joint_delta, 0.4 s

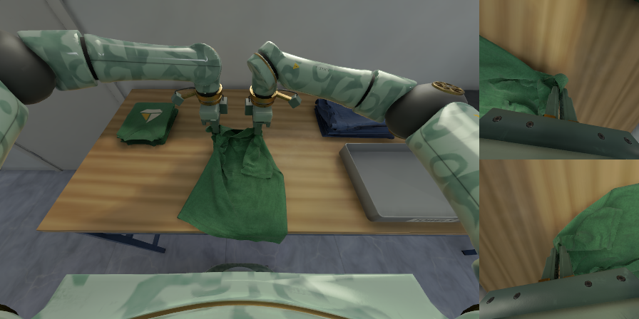R joints 92 18 -85 84 -136 108 120, 547 -59 90, 9 1 -100, -100 0 -9, 4. L joints 109 18 -109 84 121 -86 -3, 555 78 90, 9 -1 -100, 100 -3 9, 5. Torso joints 288. Base. Head 0 55. Camera 158 0 472, 57 0 -82, 0 -100 0

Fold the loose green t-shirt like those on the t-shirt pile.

R490481498443493473482496 L474482506441480508464495 B500500500
